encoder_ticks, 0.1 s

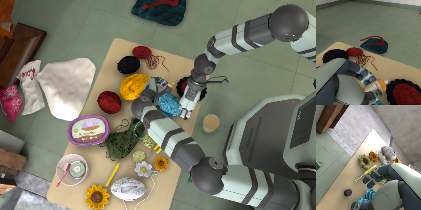R joints 135 -11 6 101 -40 -13 -54, 462 13 377, 0 1 -100, 14 99 1, 37, tips 13 15 104, 20 64 105, 5 64 105, -9 34 56. L joints 107 13 47 62 4 -48 -20, 566 -24 411, -57 -43 -70, -75 62 22, 15, tips 14 -26 104, 19 -53 105, 5 -54 105, -9 -36 47. Torso joints 161. Camera 456 366 1424, 11 -29 -95, -94 -35 0
3579,1922,2113,3198,1598,1895,1437,37,13,15,104,20,64,105,5,64,105,-9,34,56,3260,2191,2588,2752,2098,1496,1826,15,14,-26,104,19,-53,105,5,-54,105,-9,-36,47,161

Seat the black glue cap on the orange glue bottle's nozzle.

3539,1926,2149,3169,1637,1880,1410,37,13,15,104,20,64,105,5,64,105,-9,34,56,3238,2200,2599,2712,2101,1451,1847,1,16,-48,95,18,-41,101,4,-42,99,-9,-36,47,160
